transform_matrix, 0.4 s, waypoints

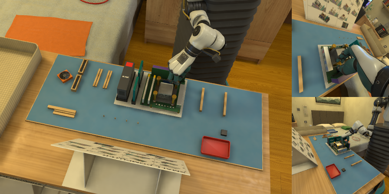R 446 -308 99, 1 0 -100, 47 -88 0, 8, tips 11 35 124, 23 55 125, 5 60 126, -10 43 56, -22 42 51. Base. Camera 1173 -599 1113, -54 12 -83, 14 99 5
matrix: 0.884 0.467 0.006 0.446 0.467 -0.884 0.004 -0.308 0.007 -0.001 -1.000 0.099; gripper: 0.008; thumb: 0.011 0.035 0.124; index: 0.023 0.055 0.125; middle: 0.005 0.060 0.126; ring: -0.010 0.043 0.056; little: -0.022 0.042 0.051
base: 0.000 0.000 0.000

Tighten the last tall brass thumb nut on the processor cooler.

matrix: 0.849 0.528 0.005 0.445 0.528 -0.849 0.007 -0.308 0.007 -0.003 -1.000 0.099; gripper: 0.000; thumb: 0.021 0.057 0.115; index: 0.022 0.047 0.122; middle: 0.005 0.046 0.119; little: -0.022 0.041 0.051
